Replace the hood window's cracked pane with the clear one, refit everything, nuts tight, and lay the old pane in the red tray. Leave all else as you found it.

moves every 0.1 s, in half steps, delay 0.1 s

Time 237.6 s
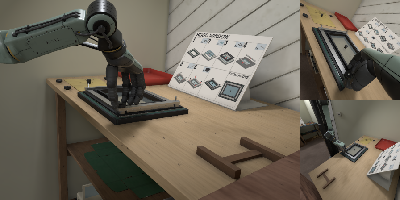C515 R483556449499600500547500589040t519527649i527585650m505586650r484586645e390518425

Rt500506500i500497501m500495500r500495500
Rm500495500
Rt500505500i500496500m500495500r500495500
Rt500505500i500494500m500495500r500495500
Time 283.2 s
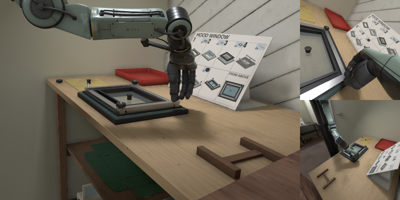C515 R529555476498600501537500593029t520530649i528579649m505578650r484574645e440489435

R509500513501500506500r500511500
R470498521500500502500t500499500i500501501m500503500
R443500524t500502500
R429498521
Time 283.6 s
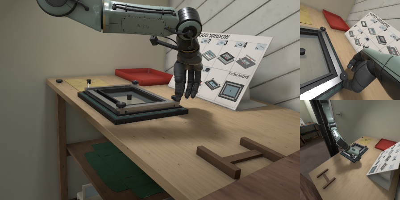C515 R528555479495600501536500593046t516521649i528586650m505586650r484586645e438491436

R429500509t504507500
R446502482
R478502462t501501501
R526502458t500499500i500501500
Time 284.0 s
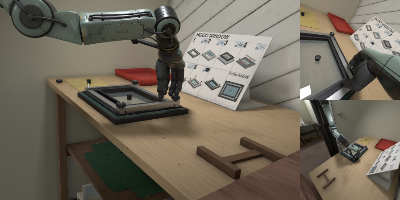C515 R516555479496600501537500593040t520527649i528585650m505586650r484586645e427500435

R562502464t500499500
R571502471r499495499
R569502475m500495499
R553498497i499498499
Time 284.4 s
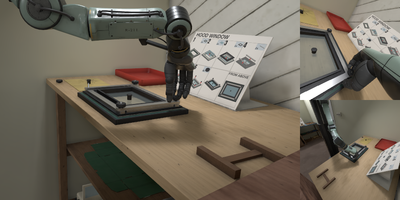C515 R527556472494600502536500593043t520526649i528589651m505587650r484586645e441489433

R531496527i499495499
R499498546i499499500
R465500543
R443502530
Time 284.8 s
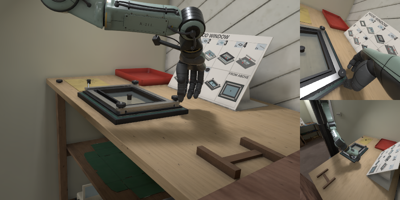C515 R531555477495600502536501593041t519526649i527586650m505586650r483586645e441487436

R430500519t503503500
R431500507t504507500
R446502482
R476502463t500501500
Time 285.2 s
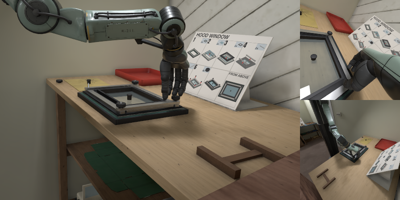C515 R517555480496600502536500593040t519527649i527586650m505586650r483586645e427500435

R526502458
R564502464
R573502471r500495500
R569500475
